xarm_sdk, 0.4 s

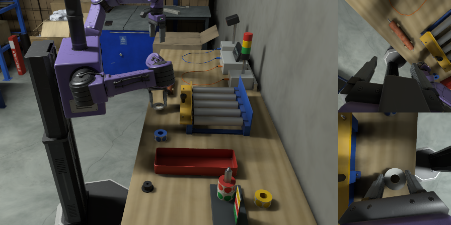R 382 7 893, -1 -39 -92, -100 4 0, 58. L 425 273 1150, 0 0 -100, 35 -94 0, 94. Base. Camera 180 -1274 1649, 17 83 -53, 98 -20 0
right.set_servo_cartesian([382.0, 7.0, 893.4, -179.8, -22.9, -92.3])
right.set_gripper_position(521)
left.set_servo_cartesian([425.4, 273.4, 1149.9, -180.0, 0.1, 20.5])
left.set_gripper_position(850)
base.move(0.0, 0.0, 0.0)

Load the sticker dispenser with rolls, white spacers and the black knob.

right.set_servo_cartesian([405.5, -104.2, 974.2, -179.9, -23.0, -92.3])
right.set_gripper_position(431)
left.set_servo_cartesian([424.8, 273.1, 1150.5, -180.0, 0.1, 20.5])
base.move(-0.1, 0.0, 0.0)
